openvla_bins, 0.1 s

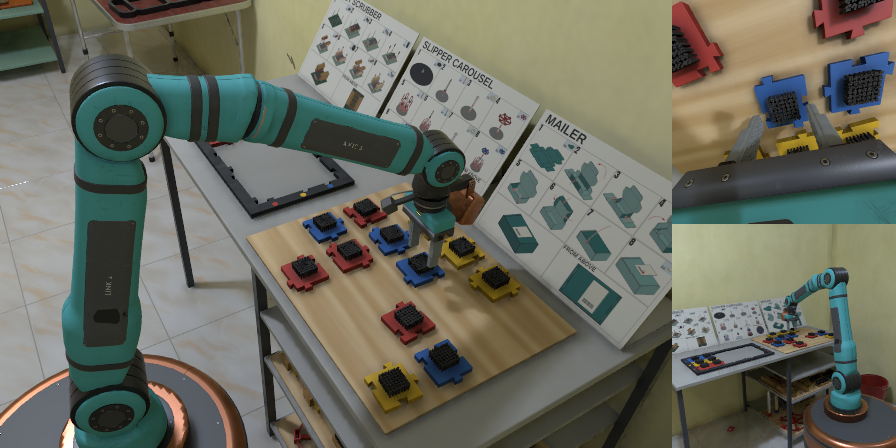R 178 54 1242, -1 77 63, -46 -57 68, 58. Camera 893, 2 -77 -63

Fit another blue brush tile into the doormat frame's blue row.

128 131 131 128 128 128 135
